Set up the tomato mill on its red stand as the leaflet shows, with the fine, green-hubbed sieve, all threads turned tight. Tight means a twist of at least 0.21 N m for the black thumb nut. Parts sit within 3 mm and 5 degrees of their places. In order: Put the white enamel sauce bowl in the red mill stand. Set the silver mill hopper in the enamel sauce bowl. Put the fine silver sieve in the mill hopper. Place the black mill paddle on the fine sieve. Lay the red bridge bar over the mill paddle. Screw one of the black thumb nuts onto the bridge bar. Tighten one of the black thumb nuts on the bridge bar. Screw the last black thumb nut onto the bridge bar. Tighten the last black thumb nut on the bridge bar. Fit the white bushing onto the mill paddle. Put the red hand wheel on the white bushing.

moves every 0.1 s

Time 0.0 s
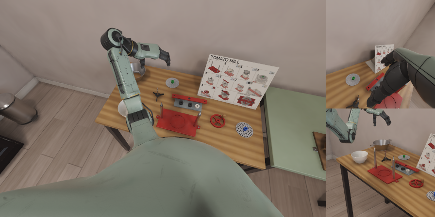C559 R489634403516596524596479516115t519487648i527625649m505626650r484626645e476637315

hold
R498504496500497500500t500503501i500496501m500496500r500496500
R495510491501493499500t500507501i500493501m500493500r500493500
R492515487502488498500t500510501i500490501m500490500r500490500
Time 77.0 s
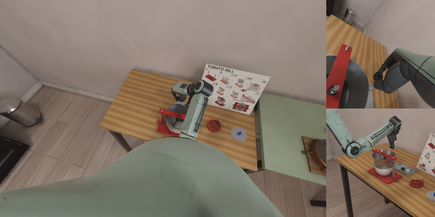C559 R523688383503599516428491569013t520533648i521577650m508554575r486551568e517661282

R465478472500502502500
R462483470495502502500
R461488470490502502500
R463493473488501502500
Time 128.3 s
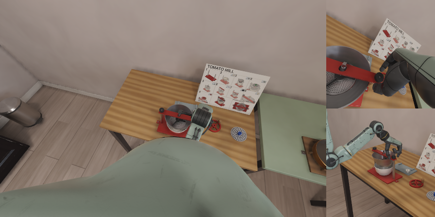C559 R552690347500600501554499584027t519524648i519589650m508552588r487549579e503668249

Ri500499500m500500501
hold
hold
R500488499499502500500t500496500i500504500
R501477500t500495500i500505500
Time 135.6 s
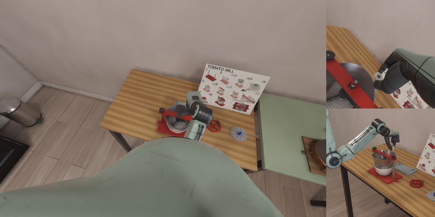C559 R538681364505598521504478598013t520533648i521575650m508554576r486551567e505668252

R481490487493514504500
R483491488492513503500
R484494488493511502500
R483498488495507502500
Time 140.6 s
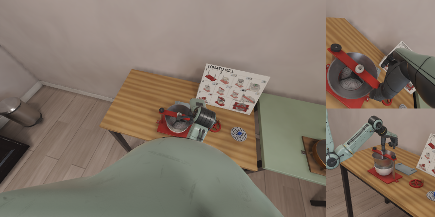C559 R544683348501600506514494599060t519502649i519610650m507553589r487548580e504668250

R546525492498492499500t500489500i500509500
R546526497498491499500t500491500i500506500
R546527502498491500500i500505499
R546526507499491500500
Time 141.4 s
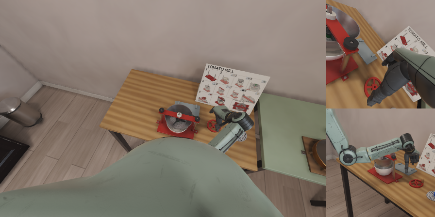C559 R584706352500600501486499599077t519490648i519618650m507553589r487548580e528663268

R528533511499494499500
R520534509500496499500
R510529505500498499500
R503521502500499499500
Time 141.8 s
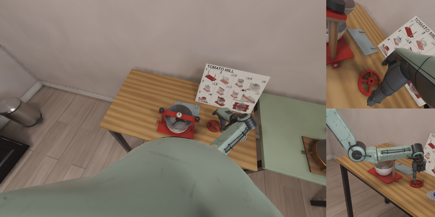C559 R593721355499600500479500598077t519490648i519619650m507553589r487548580e537658274

R500510501
R499502500
hold
hold
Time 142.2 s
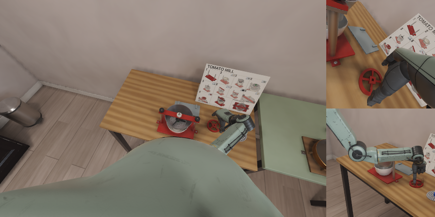C559 R593723356500600500479500598077t519490648i519619650m507553589r487548580e538658274

R500508500t500501500i500502499
R500516501
R500519501i500503499
R500519500
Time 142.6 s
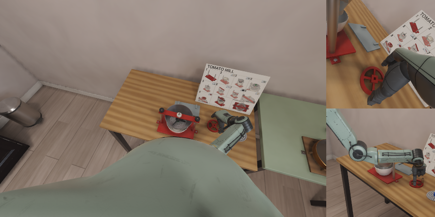C559 R593729356500600500479500598074t519491648i519616651m507553589r487548580e538657275

R499518500
R500515500
R500508500
R500502500
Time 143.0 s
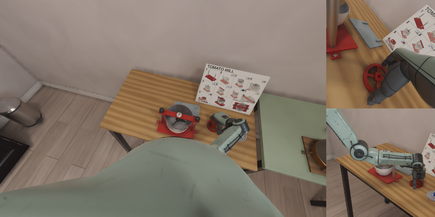C559 R593735356500600500479500598075t519491648i519618651m507553589r487548579e539657276

hold
hold
Rt500505500i500501499
Rt500507500i500499499
Ri500500499
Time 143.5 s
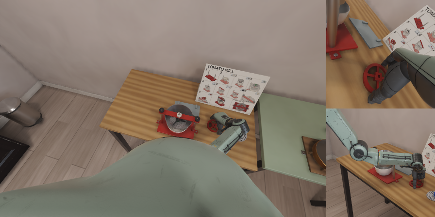C559 R593735356501600500479500598069t519495648i520614651m507553589r487548579e539657276

Rt500506500
Rt500506500i500508498
Rt500502500i500507498
Rt500506501i500501500m500500499r500500499
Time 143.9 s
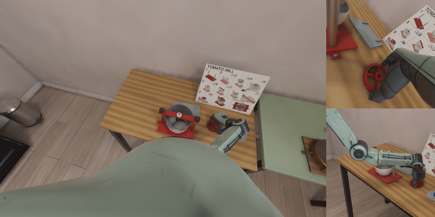C559 R593735356501600501479500598066t520500648i520618651m507553589r487549580e539657276

Rt500511501i500493501m501500496r500500496
Rt500514501i500491502
Rm500500496r500500496
Rt500514500i501491501m500500496r500500497
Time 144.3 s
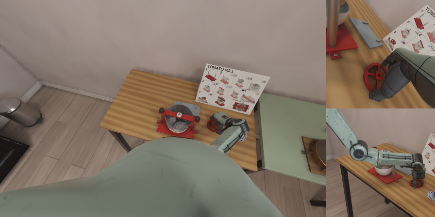C559 R593735356501600500479500598062t520503649i519615651m508553585r487549576e539657276

Ri501490501m500500496r500500497
R499497500m500500496r500500497
R499489500t499513501m500500496r500501497
R500480500t499512501r500501497
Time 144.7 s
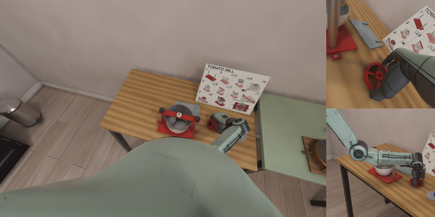C559 R593733356500600500479500598061t520504649i520615651m508553580r487549572e538657275

R500473500i500489502m500500497r500501497
R500469499
R500466500t501511500m500501498r500501497
R500469501
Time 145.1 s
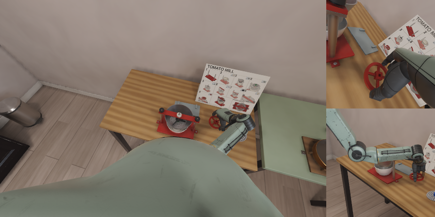C559 R593722356501600500479500598061t519504649i520615651m508553577r486550569e537658274

R500477501
R500487500
R500494500
hold
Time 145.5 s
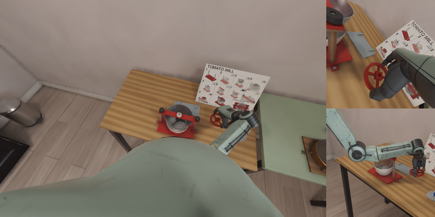C559 R593713356500600500479500598061t520504649i520615651m508554576r486551567e537658274

hold
R500500500
R499492500500501500500
R498478500500503500500
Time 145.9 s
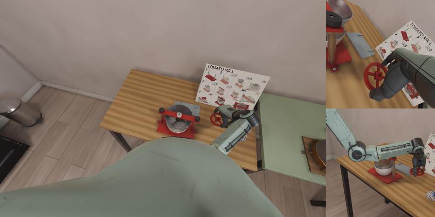C559 R593710356500600500480500598061t520504649i520615651m508554576r486551567e537658274

R493466499500507500500
R486458499500510500500
R478456499499513499500
R470459499499515499500
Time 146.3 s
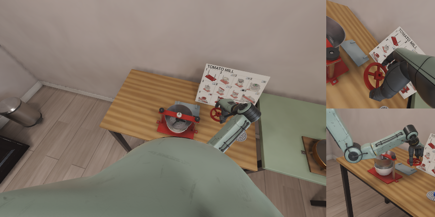C559 R588694356501600500495500600061t520504649i520615651m508554576r486551567e531661272

R461466499499517500500
R455473498499518500500
R451479498500518499500
R449485498500517499500
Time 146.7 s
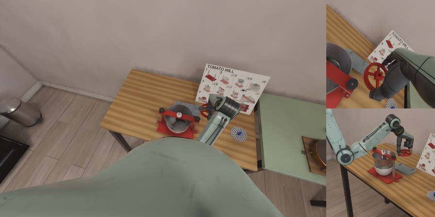C559 R566680355503600499525500597061t520504649i520615651m508554576r486551567e518665266

R448489498499515500500
R449492499499514500500
R451494499500514500500
R453496498500514500500
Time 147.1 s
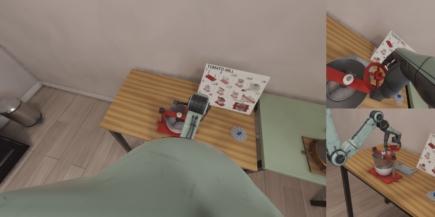C559 R543677354504600498547500588061t520504649i520615651m508554576r486551567e508667260

R455498498499514500500
R459501499499510500500
R464506499499505500500
R477511499500502501500
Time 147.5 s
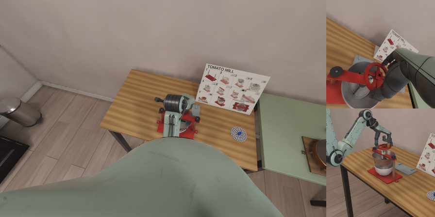C559 R526678354505600497558500581061t520504649i520615651m508554576r486551567e503668257

R491515500500501501500
R498512500
hold
hold
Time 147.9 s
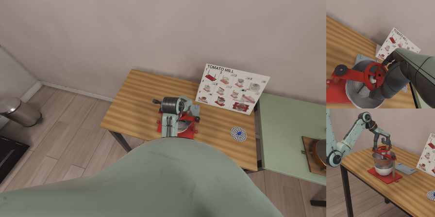C559 R525682354504600497559501581061t520504649i520615651m508554576r486551567e502668255

hold
R501502500
R502504500
R501505499
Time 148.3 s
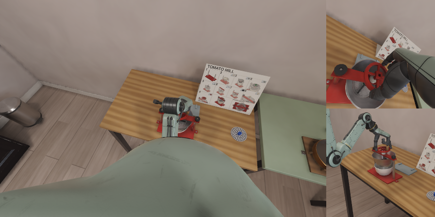C559 R525684354504600497559501581061t520504649i520615651m508554576r486551567e503668254

R500505499
hold
hold
hold
R500503500
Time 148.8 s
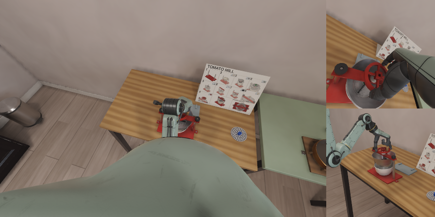C559 R525685354504600497559501581061t520504649i520615651m508554576r486551567e502668253

R500507500
R500508500
R500506500
R500504499
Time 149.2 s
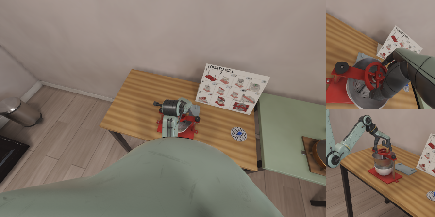C559 R525688354504600497559501581061t520504649i520615651m508554576r486551567e502668252

hold
hold
hold
R500500500t500505500i500494501
Rt500499500i500499500
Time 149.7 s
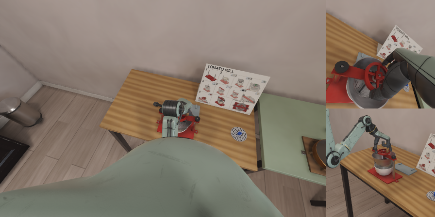C559 R525688353504600497559500581062t520504649i520615651m508554576r486551567e502668251

R500499500i500501500
hold
R500498500t500499500i500501500
Ri500501500
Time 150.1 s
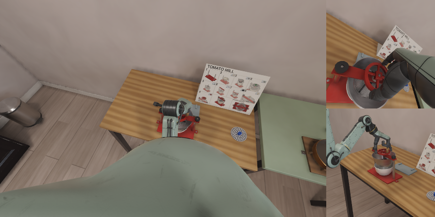C559 R525687353504600497559501581064t520502649i520617651m508554576r486551567e502668252

R500498501t500495500i500504499m500500501r500500501
R500497500t500489500i500506498m500499506r500498506
R500489500t500489500m500500507r500497508
R500479500i500504499m500500507r500497508
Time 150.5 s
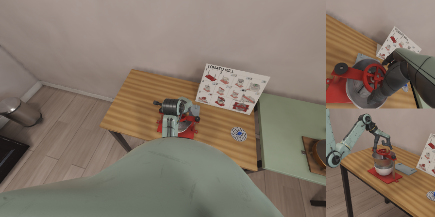C559 R525684354504600497558500581077t520491649i520620650m508553582r487548574e502668253

R500473500m500500507r500499506
R501470500501499499500i500503499m500499506r500500504
R507470497504499498500i500499500
R516471495507499496500
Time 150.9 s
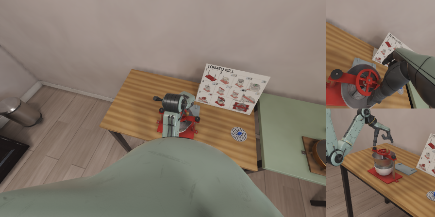C559 R528671353506600502558495582078t520490648i519623649m508552589r487548579e503668257

R526477492511498494500m500500501r500500501
R533483489513497493500
R539489487514497493500
R542493487513498493500
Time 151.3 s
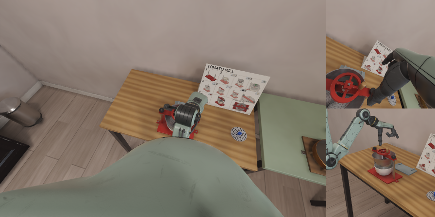C559 R543663349515597521552474581078t520490648i520622649m508552590r487548580e502669247

R543496488512498494500
R541496489511498494500
R533497491508499495500
R523498494505500497500
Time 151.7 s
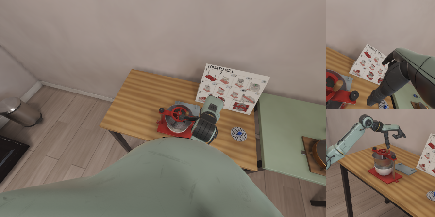C559 R560661345521591535548459578078t520490648i519622649m508553590r487548580e497668239

R512499497
R504500499
hold
hold
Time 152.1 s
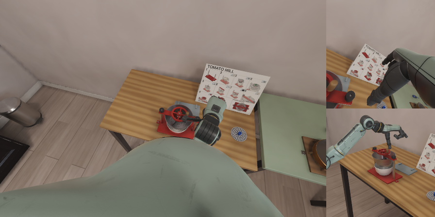C559 R562661345522591536548458577078t520490648i519622649m508553590r487548580e497668239

R500500500501500500500
hold
hold
hold
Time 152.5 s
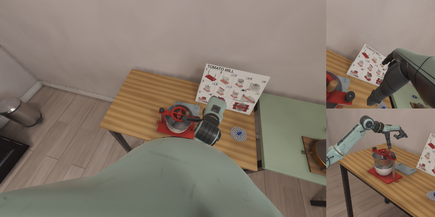C559 R562661345522591536548457577078t520490648i519622649m508553590r487548580e497668239

hold
hold
hold
hold
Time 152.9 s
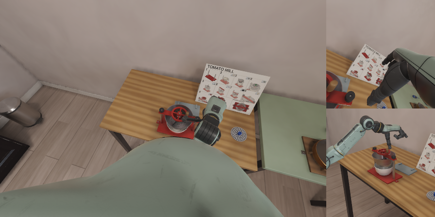C559 R562661345522590536548457577078t520490648i519622649m508553590r487548580e497668239

hold
hold
hold
hold
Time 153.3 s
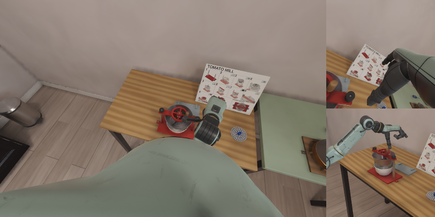C559 R562661345522590536548457577078t520490648i519622649m508553590r487548580e497668239

done
